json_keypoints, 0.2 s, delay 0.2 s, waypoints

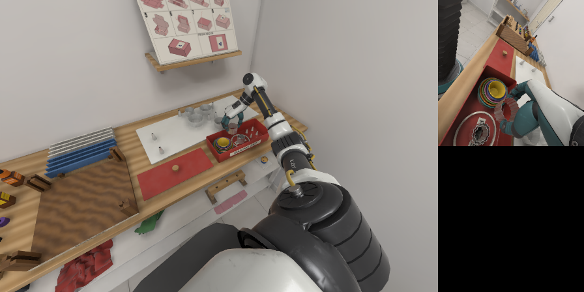R 464 -473 113, 1 0 -100, 35 94 0, 46, tips 15 14 124, 24 76 126, 7 75 126, -10 42 56, -22 42 51. Base. Camera 67 -56 608, 51 -43 -75, -63 -78 2
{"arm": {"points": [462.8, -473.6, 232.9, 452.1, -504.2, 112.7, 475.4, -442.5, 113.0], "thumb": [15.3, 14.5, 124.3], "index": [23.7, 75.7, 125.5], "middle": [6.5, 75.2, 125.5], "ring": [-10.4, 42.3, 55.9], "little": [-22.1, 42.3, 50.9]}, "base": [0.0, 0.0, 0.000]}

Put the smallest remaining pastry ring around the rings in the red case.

{"arm": {"points": [442.5, -502.2, 221.9, 433.4, -526.0, 101.9, 452.1, -478.1, 102.0], "thumb": [16.1, 32.6, 121.5], "index": [22.8, 67.0, 124.3], "middle": [6.4, 65.5, 123.2], "ring": [-10.6, 42.6, 55.8], "little": [-21.7, 42.3, 50.7]}, "base": [-0.1, 0.4, -0.001]}
